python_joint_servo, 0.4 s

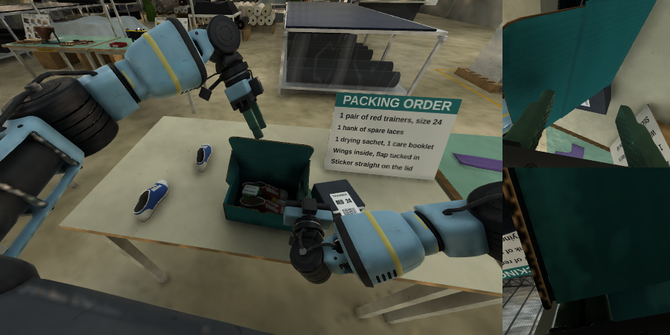R joints 107 19 -126 115 -17 -100 121, 542 -75 128, 100 4 -4, -4 100 -2, 2. L joints 119 20 -81 60 118 -91 -42, 585 67 280, -20 -47 -86, 97 1 -24, 63. Torso joints 431. Base. Camera 181 15 543, 70 13 -71, 18 -98 0
right.servo_j([1.862, 0.334, -2.207, 2.000, -0.298, -1.737, 2.106])
right.gripper.move(0.002)
left.servo_j([2.073, 0.347, -1.406, 1.049, 2.056, -1.596, -0.732])
left.gripper.move(0.063)
torso.move(0.431)
base.move(0.000, 0.000, 0.000)

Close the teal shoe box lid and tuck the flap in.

right.servo_j([1.860, 0.334, -2.209, 1.999, -0.307, -1.740, 2.112])
right.gripper.move(0.000)
left.servo_j([2.068, 0.354, -1.403, 1.078, 2.055, -1.592, -0.720])
